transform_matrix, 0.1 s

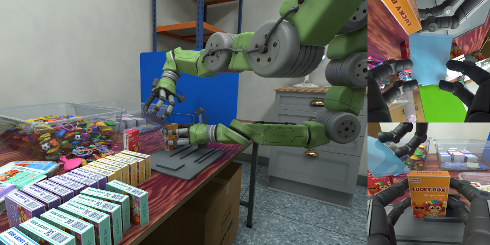R 556 -34 61, 99 5 -14, 5 -100 1, 59, tips 18 -37 147, 18 38 147, -18 38 147, -18 -38 147. L 577 50 131, -2 61 -80, -89 35 29, 50, tips 18 34 132, 18 -32 131, -18 -25 129, -18 25 129. Base. Camera 98 622 269, 52 -83 -20, -85 -53 1
right matrix: 0.140 0.052 0.989 0.556 0.022 -0.999 0.049 -0.034 0.990 0.015 -0.141 0.061; gripper: 0.059; thumb: 0.018 -0.037 0.147; index: 0.018 0.038 0.147; middle: -0.018 0.038 0.147; ring: -0.018 -0.038 0.147
left matrix: -0.455 -0.890 -0.019 0.577 -0.713 0.352 0.606 0.050 -0.533 0.289 -0.795 0.131; gripper: 0.050; thumb: 0.018 0.034 0.132; index: 0.018 -0.032 0.131; middle: -0.018 -0.025 0.129; ring: -0.018 0.025 0.129
base: 0.000 0.000 0.000

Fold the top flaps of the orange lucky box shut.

right matrix: 0.140 0.053 0.989 0.556 0.023 -0.998 0.050 -0.034 0.990 0.016 -0.141 0.061; gripper: 0.044; thumb: 0.018 -0.035 0.147; index: 0.018 0.034 0.146; middle: -0.018 0.035 0.146; ring: -0.018 -0.035 0.147
left matrix: -0.453 -0.891 -0.019 0.579 -0.714 0.350 0.606 0.050 -0.534 0.288 -0.795 0.131; gripper: 0.035; thumb: 0.018 0.027 0.130; index: 0.018 -0.024 0.129
